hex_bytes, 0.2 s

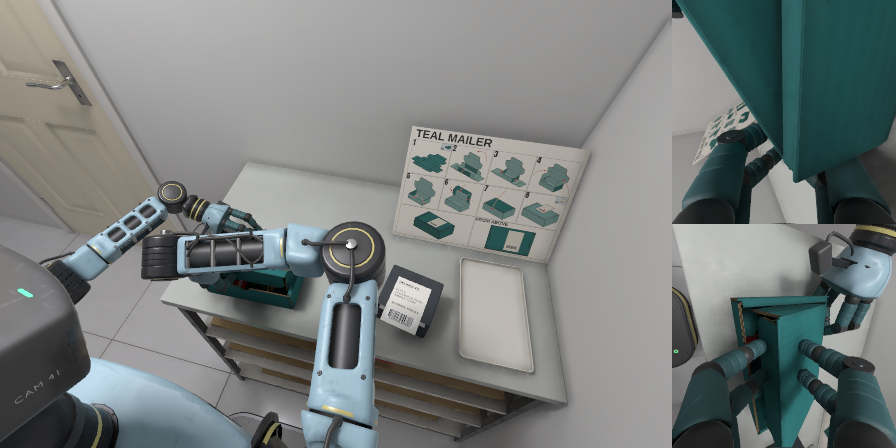R -254 641 408, 12 86 49, 19 -51 84, 32, tips 19 -26 130, 19 22 130, -19 22 130, -19 -25 130. L -226 706 537, 88 42 -23, -41 91 11, 0, tips 19 6 130, 19 -5 130, -19 -6 130, -19 5 130. Base. Camera 1548, -1 78 63, 100 1 0

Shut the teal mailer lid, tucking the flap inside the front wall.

8027BD8128B380D813B6B8007D980880084280C80083A8058007C4802800800800800800800FFF7FF7E97F18008008008008117F78007EF7F8800800800
